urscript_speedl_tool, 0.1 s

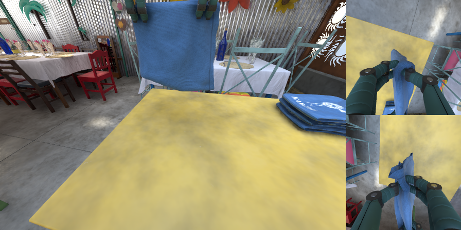R 71 -47 359, -2 98 18, 2 18 -98, 2, tips 0 -6 145, 12 11 147, -12 14 145. L -76 -42 358, 0 99 17, 0 -17 99, 0, tips 0 -1 143, 12 -17 146, -12 -19 145. Base. Head 0 35. Camera 1058, 0 57 82, 100 0 0

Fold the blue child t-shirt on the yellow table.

speedl(in_tool([0.043, 0.004, 0.010, 0.00, -0.04, -0.29]), a=5) # right
rq_move(254) # right
set_thumb([0.000, 0.000, 0.000]) # right
set_index([0.000, 0.000, 0.000]) # right
set_middle([0.000, 0.000, 0.000]) # right
speedl(in_tool([-0.052, -0.053, 0.003, 0.00, 0.04, -0.30]), a=5) # left
rq_move(255) # left
set_thumb([0.000, 0.000, 0.000]) # left
set_index([0.000, 0.000, 0.000]) # left
set_middle([0.000, 0.000, 0.000]) # left
set_base([0.000, 0.000, 0.00])
set_head([0.00, 0.00])
